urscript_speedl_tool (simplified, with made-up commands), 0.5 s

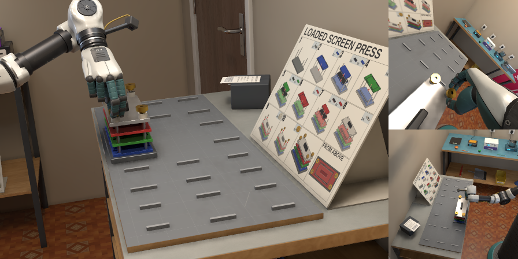R -197 334 1172, 0 100 0, 40 0 -92, 25, tips 14 27 124, 24 67 125, 7 66 125, -10 43 56, -22 42 50. Base. Camera 1327, -2 32 95, 100 7 0

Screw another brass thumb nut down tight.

speedl(in_tool([0.000, 0.000, 0.000, 0.00, 0.00, 0.00]), a=5)
rq_move(172)
set_thumb([0.001, -0.002, 0.000])
set_index([0.000, 0.002, 0.000])
set_middle([0.000, 0.003, 0.000])
set_ring([0.000, -0.007, 0.012])
set_little([0.000, -0.003, 0.010])
set_base([0.000, 0.000, 0.000])
